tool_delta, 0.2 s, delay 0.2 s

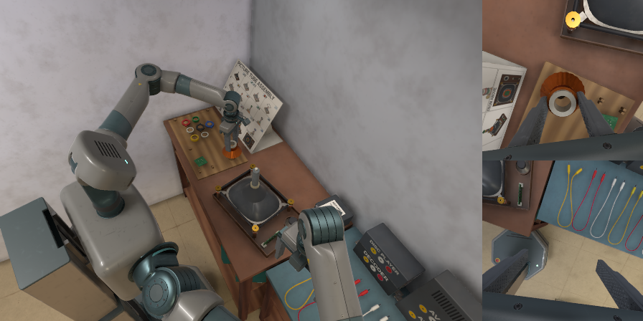R 160 765 269, 0 100 0, 63 0 -78, 128. L -26 1030 976, 0 100 0, -51 0 -86, 54. Base. Camera 1144, 1 76 65, 100 -2 0

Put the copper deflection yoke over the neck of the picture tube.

R500501500 L544533403500500500490 B500500500
